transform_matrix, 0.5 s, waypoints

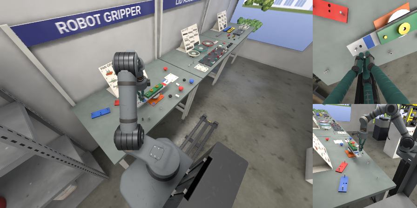R 481 -240 140, 0 -1 -100, 30 -95 1, 8. Base. Camera -7 113 793, 44 -47 -77, -73 -69 0
matrix: 0.953 0.303 -0.004 0.481 0.303 -0.953 -0.007 -0.240 -0.006 0.005 -1.000 0.140; gripper: 0.008
base: 0.000 0.000 0.000

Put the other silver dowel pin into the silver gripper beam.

matrix: 0.978 0.211 -0.005 0.494 0.211 -0.978 -0.007 -0.234 -0.006 0.005 -1.000 0.134; gripper: 0.000
